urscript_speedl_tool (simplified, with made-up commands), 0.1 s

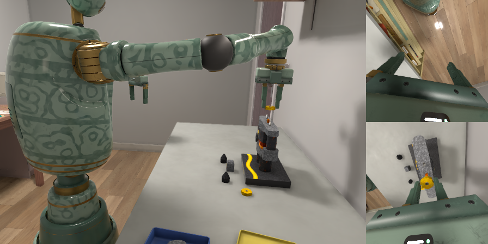R 301 167 861, 0 100 1, 99 0 -15, 33. L -219 238 1285, 0 100 0, -67 0 74, 110. Base. Camera 422, 1 26 96, 100 -2 0

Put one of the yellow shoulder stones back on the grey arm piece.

right: speedl(in_tool([0.092, -0.010, 0.069, 0.00, 0.00, 0.00]), a=5)
right: rq_move(192)
left: speedl(in_tool([0.000, 0.000, 0.000, 0.00, 0.00, 0.00]), a=5)
left: rq_move(0)
set_base([0.000, 0.000, 0.00])
